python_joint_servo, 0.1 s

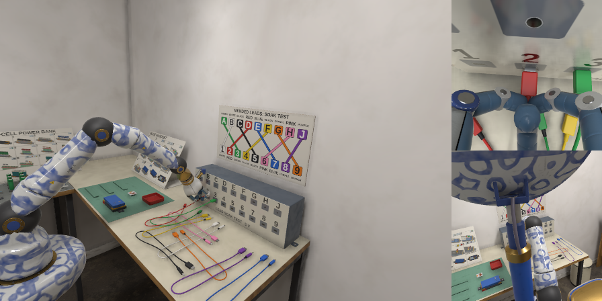R joints 14 37 7 89 12 21 96, 712 -75 50, 58 4 -82, -35 -89 -29, 9, tips 0 -8 131, 6 7 131, 18 -10 95. Torso joints 425. Base. Camera 25 -870 561, 70 67 -24, 70 -71 6
arm.servo_j([0.251, 0.646, 0.119, 1.547, 0.206, 0.361, 1.680])
arm.gripper.move(0.009)
arm.move_thumb(0.000, -0.008, 0.131)
arm.move_index(0.006, 0.007, 0.131)
arm.move_middle(0.018, -0.010, 0.095)
torso.move(0.425)
base.move(0.000, 0.000, 0.000)

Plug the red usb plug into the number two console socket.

arm.servo_j([0.246, 0.660, 0.113, 1.519, 0.205, 0.370, 1.686])
arm.gripper.move(0.006)
arm.move_thumb(0.000, -0.006, 0.130)
arm.move_index(0.005, 0.003, 0.129)
